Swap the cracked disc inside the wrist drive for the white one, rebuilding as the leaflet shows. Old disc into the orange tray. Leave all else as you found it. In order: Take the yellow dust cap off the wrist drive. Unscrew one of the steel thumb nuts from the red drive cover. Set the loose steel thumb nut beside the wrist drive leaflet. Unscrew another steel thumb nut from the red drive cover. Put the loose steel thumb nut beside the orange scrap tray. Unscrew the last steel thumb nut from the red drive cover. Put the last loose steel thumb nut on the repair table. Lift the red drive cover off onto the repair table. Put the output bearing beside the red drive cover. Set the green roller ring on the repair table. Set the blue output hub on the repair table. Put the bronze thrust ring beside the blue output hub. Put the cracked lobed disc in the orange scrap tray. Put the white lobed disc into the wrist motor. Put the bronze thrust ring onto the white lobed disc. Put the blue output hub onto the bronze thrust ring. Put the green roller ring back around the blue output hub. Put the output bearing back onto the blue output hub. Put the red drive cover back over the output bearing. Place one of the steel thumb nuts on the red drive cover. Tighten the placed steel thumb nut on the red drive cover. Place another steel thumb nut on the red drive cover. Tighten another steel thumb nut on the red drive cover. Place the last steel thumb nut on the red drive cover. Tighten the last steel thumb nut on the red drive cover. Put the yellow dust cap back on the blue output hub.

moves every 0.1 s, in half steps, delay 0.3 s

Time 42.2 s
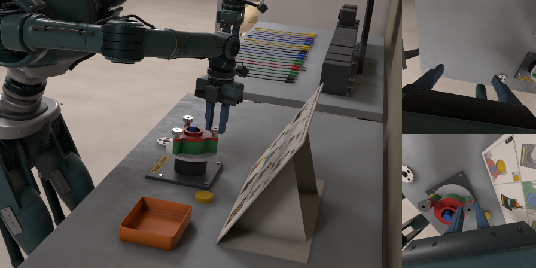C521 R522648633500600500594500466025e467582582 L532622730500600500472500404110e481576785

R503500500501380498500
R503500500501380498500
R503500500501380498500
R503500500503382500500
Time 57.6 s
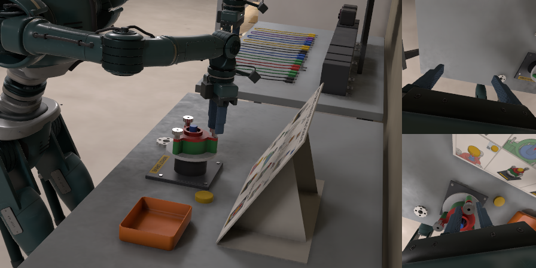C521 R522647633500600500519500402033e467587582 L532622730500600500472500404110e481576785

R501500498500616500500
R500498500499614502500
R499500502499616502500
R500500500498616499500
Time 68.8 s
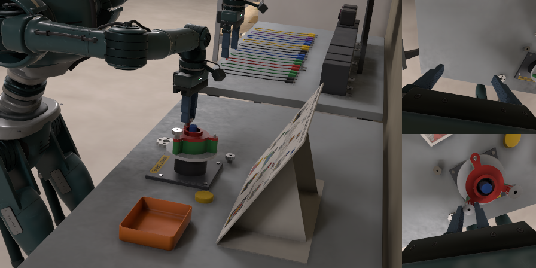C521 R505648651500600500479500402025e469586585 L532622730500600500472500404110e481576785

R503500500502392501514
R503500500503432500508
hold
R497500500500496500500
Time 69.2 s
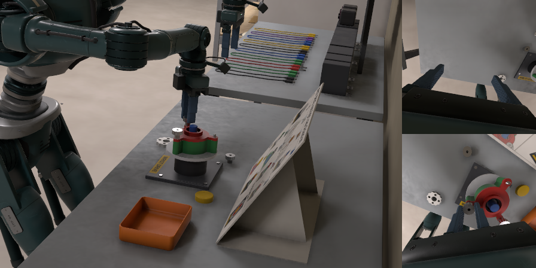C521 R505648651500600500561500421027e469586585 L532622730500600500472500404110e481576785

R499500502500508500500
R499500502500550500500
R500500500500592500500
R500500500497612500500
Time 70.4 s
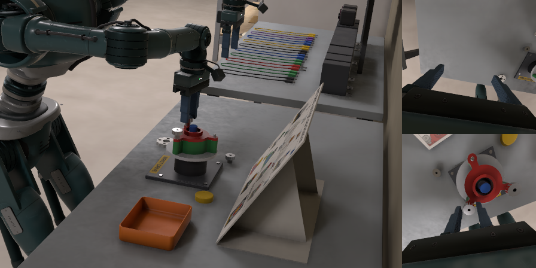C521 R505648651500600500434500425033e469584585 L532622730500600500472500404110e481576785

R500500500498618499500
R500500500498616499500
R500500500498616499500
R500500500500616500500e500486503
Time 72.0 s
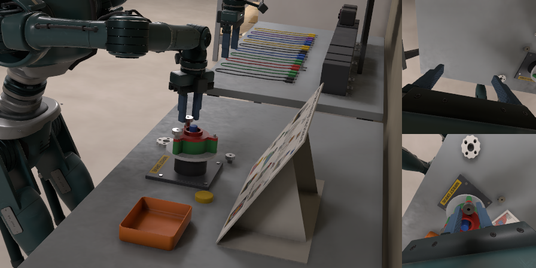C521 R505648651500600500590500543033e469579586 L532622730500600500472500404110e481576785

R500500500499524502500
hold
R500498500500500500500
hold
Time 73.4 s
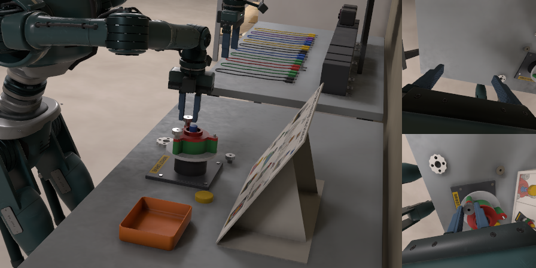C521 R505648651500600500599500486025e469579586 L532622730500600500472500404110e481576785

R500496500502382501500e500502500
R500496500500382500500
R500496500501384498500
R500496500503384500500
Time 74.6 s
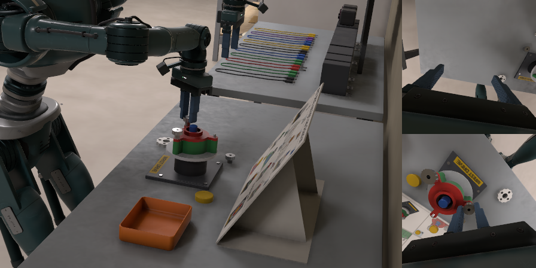C521 R505648651500600500420500560025e469583585 L532622730500600500472500404110e481576785

R500496500502382501500
R500496500502382501500
R500496500502384501500
R500496500500384500500
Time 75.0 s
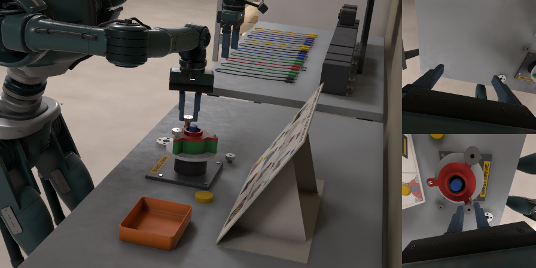C521 R505648651500600500403500476025e469584585 L532622730500600500472500404110e481576785

R500496500500382500500e498494499
R500496500501382498500
R500496500502384501500
R500496500502384501500
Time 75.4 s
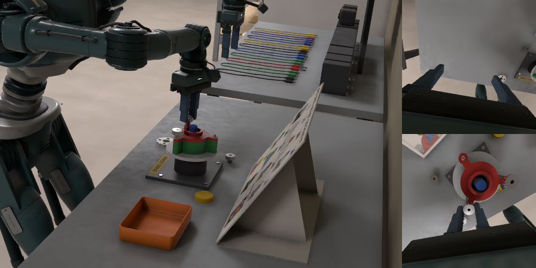C521 R505648651500600500457500410025e469585585 L532622730500600500472500404110e481576785

R500496500503382500500
R500496500503392500515
R500496500500434500508
R500498500500476500500
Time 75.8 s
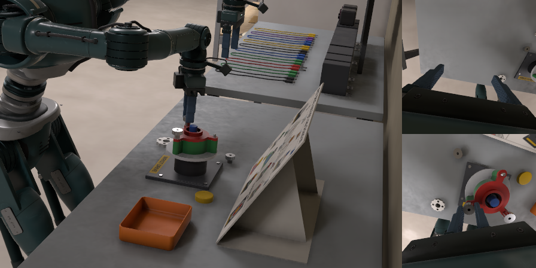C521 R505648651500600500543500410025e469586585 L532622730500600500472500404110e481577785

hold
R500502500500508500500
R500500500500550500500e500492500
R500500500500594500500
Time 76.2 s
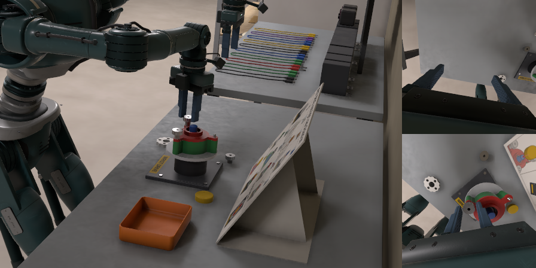C521 R505647651500600500576500435033e469586585 L532622730500600500472500404110e481577785

R500500500500614500500
R498502499499616502500
R500500500499616502500
R500500500498618499500
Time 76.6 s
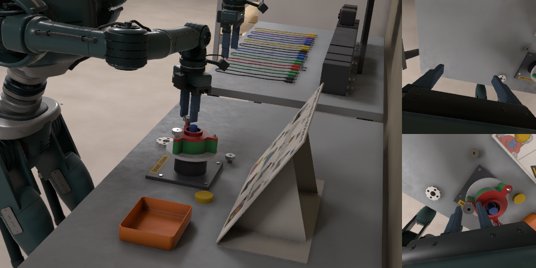C521 R505647651500600500538500407033e469585585 L532622730500600500472500404110e481576785

R500500500498616499500
R500500500500616500500
R500500500500616500500
R500500500500618500500e500488503
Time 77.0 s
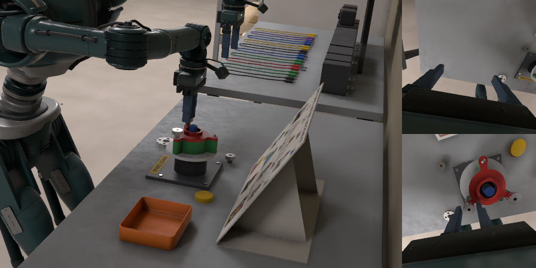C521 R505647651500600500452500412033e469585585 L532622730500600500472500404110e481576785

R499500502500618500500
R499500502499616502500
R500500500497616500500
R500500500498616499500
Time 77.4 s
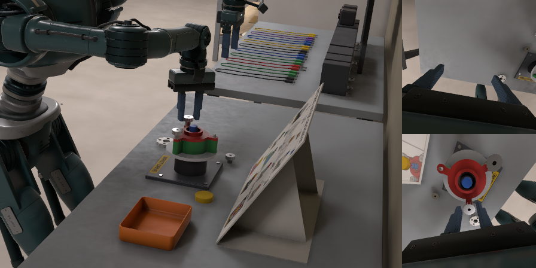C521 R505647651500600500402500482033e469583585 L532622730500600500472500404110e481576785

R500500500498618499500
R500500500500616500500
R500500500500616500500
R498500499499616502500
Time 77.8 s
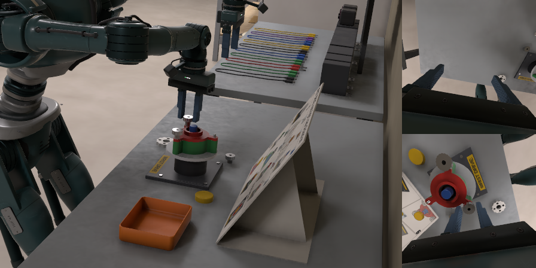C521 R505647651500600500423500564033e469582585 L532622730500600500472500404110e481576785

R500500500497618500500
R500500500498618499500
R500498500498618499500
R501498498500616500500
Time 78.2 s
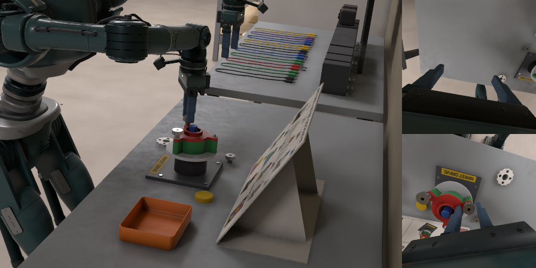C521 R505647651499600500501500600033e469581585 L532622730500600500472500404110e481576785

R502500501500616500500
R500500500499616502500e501486506
R500500500499616502500
R500500500498610499481
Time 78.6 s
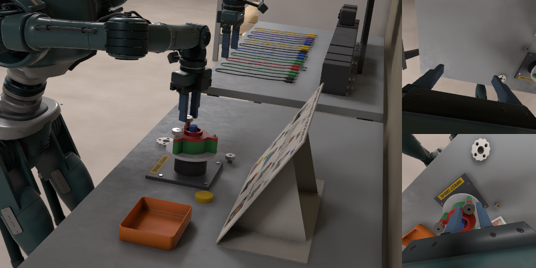C521 R505647651500600500578500562033e469580585 L532622730500600500472500404110e481576785

R500500500498568499500
hold
R500500500500504500500
hold
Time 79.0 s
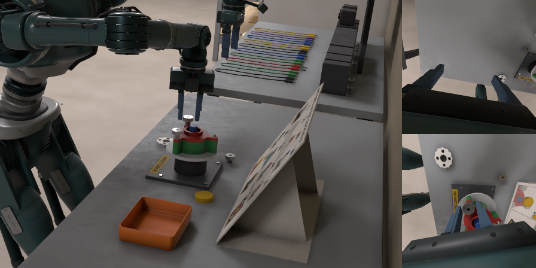C521 R505647651500600500599500486026e469577586 L532622730500600500472500404110e481576785

hold
hold
hold
R500502500
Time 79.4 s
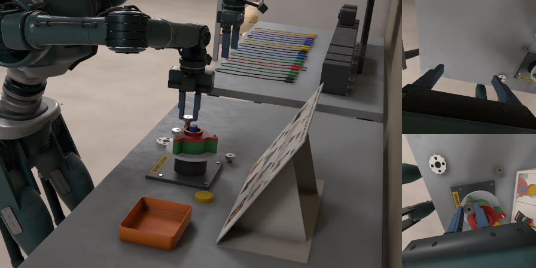C521 R505647651500600500598500481025e469577586 L532622730500600500472500404110e481576785

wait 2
R500502500502450501500
R500502500502400501500
R500502500502384501500
R500502500502384501500
R500502500502382501500
R500502500500382500500
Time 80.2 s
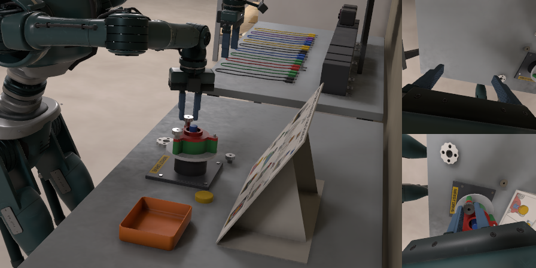C521 R505647651500600500588500548025e469579586 L532622730500600500472500404110e481576785

R500502500500382500500
R500502500502382501500e500502500
R500502500502382501500
R500502500503382500500
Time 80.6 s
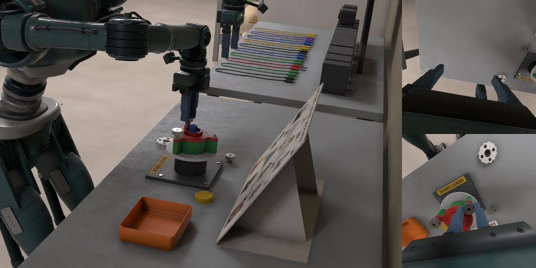C521 R505647651500600500529500596025e469581585 L532622730500600500472500404110e481576785

R500502500503382500500
R500502500502382501500
R500502500502382501500
R500502500503382502500
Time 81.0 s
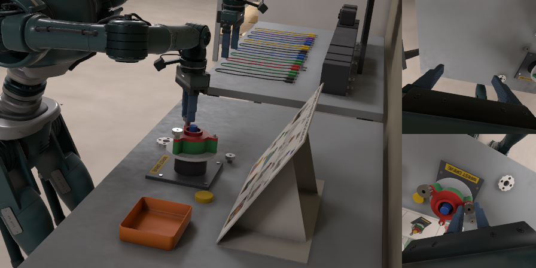C521 R505647651500600499444501583025e469582585 L532622730500600500472500404110e481576785

R500502500503382502500e500500500
R500502500502382501500
R500502500502382501500
R500502500502382501500
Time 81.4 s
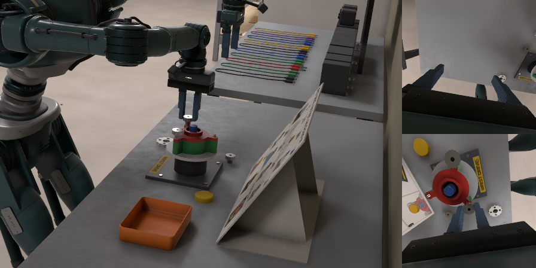C521 R505647651500600500400500509025e469583585 L532622730500600500472500404110e481576785

R500502500502382501500
R500502500502384501500
R500502500502384501500
R500502500502384501500
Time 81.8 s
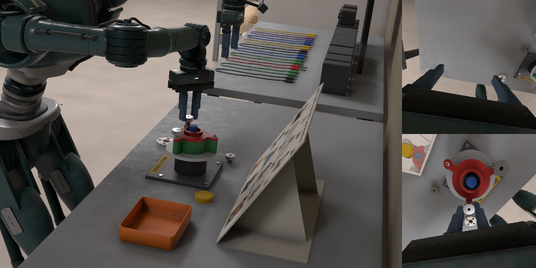C521 R505647651500600500431500428025e469584585 L532622730500600500472500404110e481576785

R500502500502384501500
R500502500502382501500e500498500
R500502500503382500500
R500502500503390500515
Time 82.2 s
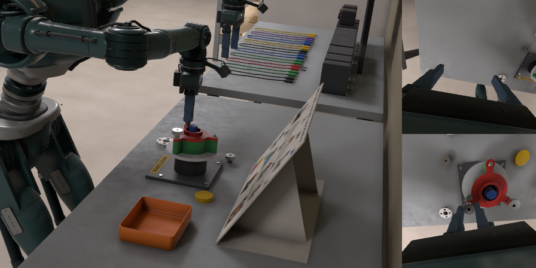C521 R505647651500600500511500401025e469586585 L532622730500600500472500404110e481576785

R500502500502432501508
R500500500500476500500
hold
R500500500500508500500
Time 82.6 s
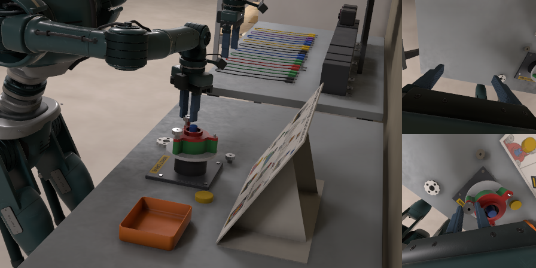C521 R505647651500600500575500433033e469586585 L532622730500600500472500404110e481576785

R500500500500550500500
R500500500500594500500
R500500500500614500500
R500500500500618500500
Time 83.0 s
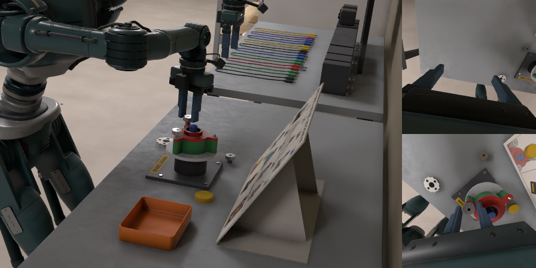C521 R505647651500600500565500424033e469586585 L532622730500600500472500404110e481576785

R500500500498618499500
R500500500497618500500
R500500500500618500500e500488503
R500500500500618500500
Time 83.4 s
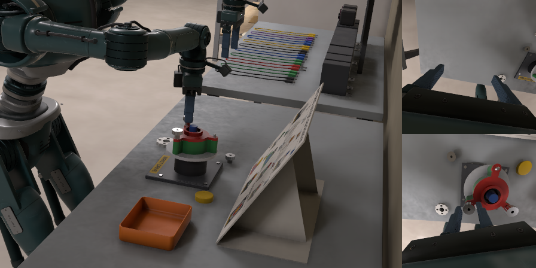C521 R505647651500600500472500404033e469585584 L532622730500600500472500404110e481576785

R500500500500616500500
R502500501498618499500
R500500500498618499500
R500500500500618500500
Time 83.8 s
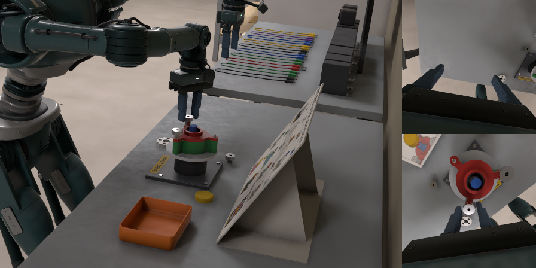C521 R505647651500600500413500451033e469584585 L532622730500600500472500404110e481576785

R500500500500618500500
R500500500499610502481
R500500500499568502500
R500500500500524500500
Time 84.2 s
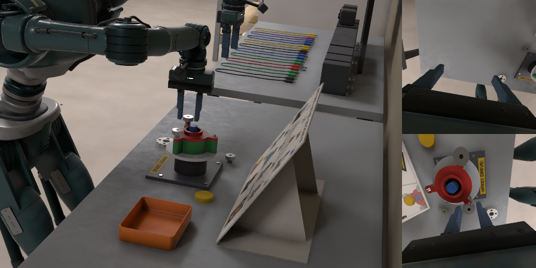C521 R505647651500600500408500538033e469583585 L532622730500600500472500404110e481576785

hold
R500500500500490500500
R500500500500450500500
R500500500501406498500
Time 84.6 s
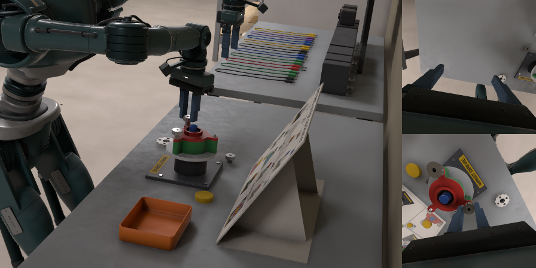C521 R505647651500600500423499564025e469583585 L532622730500600500472500404110e481576785

R500500500501388498500
R500500500502382501500
R500500500502382501500
R500500500502382501500e500498500
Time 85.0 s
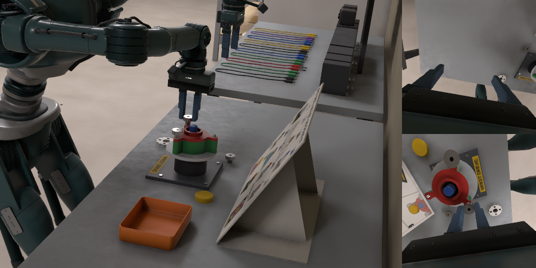C521 R505647651500600500401500511025e469584585 L532622730500600500472500404110e481576785

R500500500502384501500
R500500500502384501500
R500500500502382501500
R500500500503382500500
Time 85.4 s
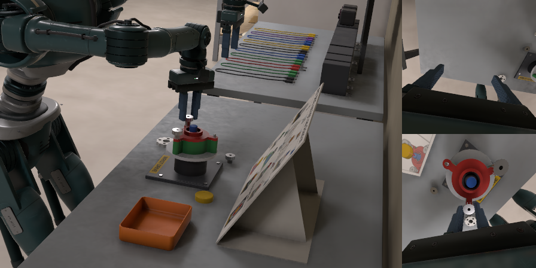C521 R505647651500600500429500429025e469584585 L532622730500600500472500404110e481576785

R500500500503384500500
R500498500503382500500
R501496498500382500500
R500494500500388500500e500490503
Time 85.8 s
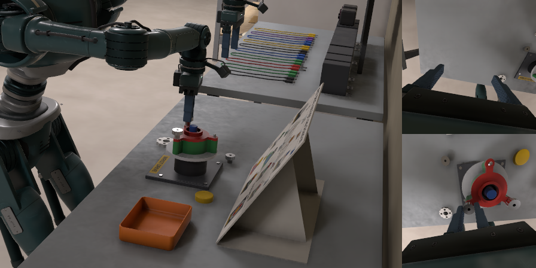C521 R505647651500600500510500401025e469586585 L532622730500600500472500404110e481576785

R502496501500430500500
R500498500500476500500
hold
R500500500
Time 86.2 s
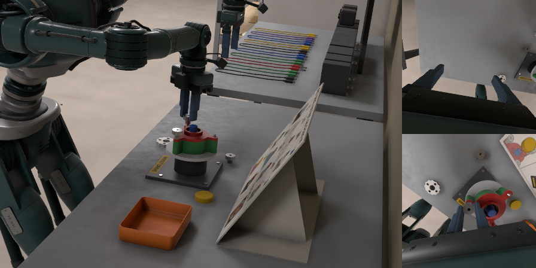C521 R505646651500600500575500434025e469585585 L532622730500600500472500404110e481576785

R500496500500502500500
R500482500500512500500
R500464500500524500500
R501454491500532500500
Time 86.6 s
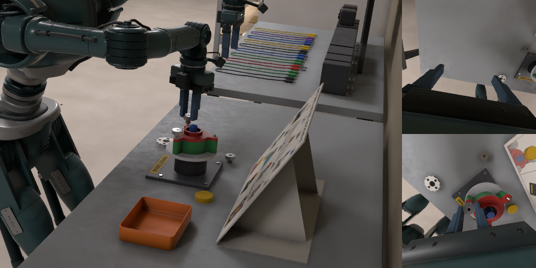C521 R505646651500600500576500435025e469585585 L532622730500600500472500404110e481576785

R502454480500538500500
R503472458500548500500
R505488437500560500500
R507496414500568500500
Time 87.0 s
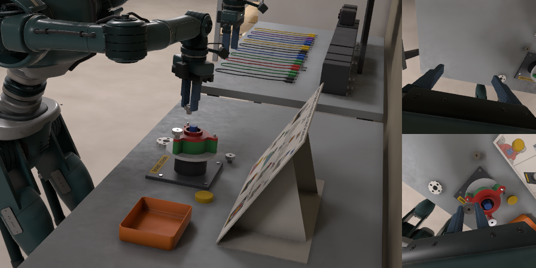C521 R505637649500600500559500419025e467580583 L532622730500600500472500404110e481576785

R509498401499570502500
R510500397499572502500
R510500397498572499500
R510500397498572499500
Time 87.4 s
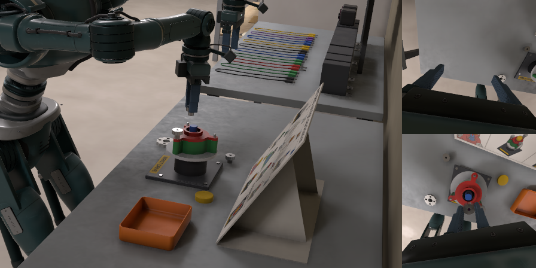C521 R507636631500600500513501401025e460579571 L532622730500600500472500404110e481576785

R510500397499572502500
R510504397499576502500
R509512401500580500500
R507536417500584500500e473512476
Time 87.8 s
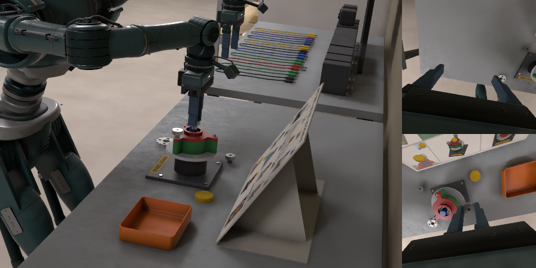C521 R509636608500600500459500409025e450580560 L532622730500600500472500404110e481576785

R505562437497586500500e480518483
R504586463497582500500e493530493
R502598487500578500500e501540498
R501602496498574499500
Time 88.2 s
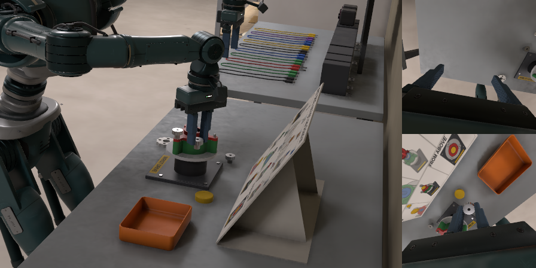C521 R510646588499600500409500458025e444583555 L532622730500600500472500404110e481576785

R500598500498568499500
R502580501500556500500
R502558501500542500500
R500540500500524500500
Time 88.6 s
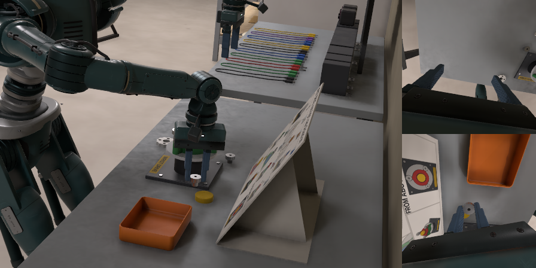C521 R511666587500600500400500506025e445592555 L532622730500600500472500404110e481576785

R499524502500508500500
R500512500
R500504500498500499515
R500500500500500500510
